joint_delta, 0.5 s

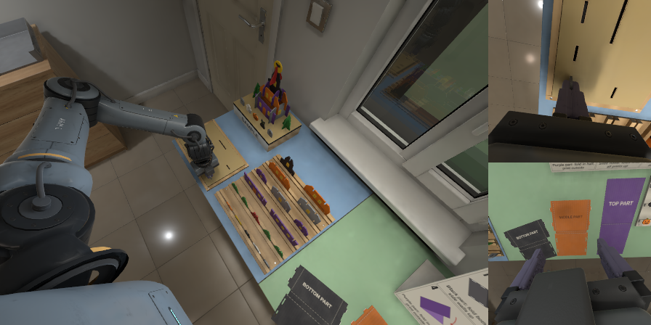R joints -35 129 8 125 -46 9 143, 371 -384 254, 0 0 -100, 0 -100 0, 94. L joints 48 72 -86 104 -56 -20 17, 334 409 38, 0 0 -100, 99 -15 0, 3. Torso joints 550. Base. Head 47 63. Camera 203 47 839, 31 34 -89, 74 -68 0

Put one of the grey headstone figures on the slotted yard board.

L499499500497501500498525 B500500500 E500500
